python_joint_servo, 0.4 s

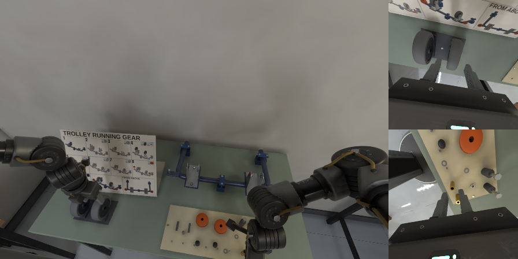R joints 66 17 -121 121 -68 -39 110, 277 -154 86, 0 0 -100, 99 -13 0, 26. L joints 79 66 -123 114 -51 -20 -48, 341 440 126, 0 0 -100, 1 -100 0, 55. Torso joints 926. Base. Camera 129 12 816, 68 10 -73, 15 -99 0
right.servo_j([1.156, 0.299, -2.113, 2.120, -1.189, -0.679, 1.926])
right.gripper.move(0.026)
left.servo_j([1.383, 1.160, -2.152, 1.992, -0.888, -0.355, -0.833])
left.gripper.move(0.055)
torso.move(0.926)
base.move(0.000, 0.000, 0.000)

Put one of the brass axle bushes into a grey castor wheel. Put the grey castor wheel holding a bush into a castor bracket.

right.servo_j([1.117, 0.305, -2.115, 2.064, -1.151, -0.697, 1.857])
left.servo_j([1.346, 1.141, -2.153, 1.960, -0.851, -0.361, -0.851])
